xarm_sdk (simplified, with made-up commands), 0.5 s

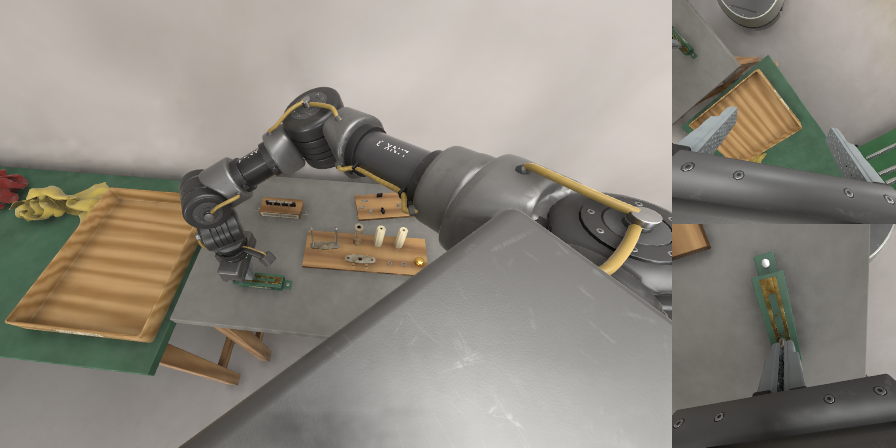R 481 -28 50, 0 0 -100, -76 65 0, 3. L 506 381 444, 0 0 -100, 0 100 0, 110. Head -35 55. Camera 110 -41 698, 47 -33 -82, -57 -82 0
right.set_servo_cartesian([481.5, -27.7, 49.8, 179.9, 0.0, -130.6])
right.set_gripper_position(23)
left.set_servo_cartesian([506.1, 381.3, 443.5, -180.0, 0.0, -180.0])
left.set_gripper_position(850)
head.move(-34.9, 55.0)

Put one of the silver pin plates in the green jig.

right.set_servo_cartesian([481.0, -27.1, 43.5, 179.9, 0.0, -130.6])
right.set_gripper_position(2)
left.set_servo_cartesian([505.9, 381.1, 443.7, -180.0, 0.0, -179.9])
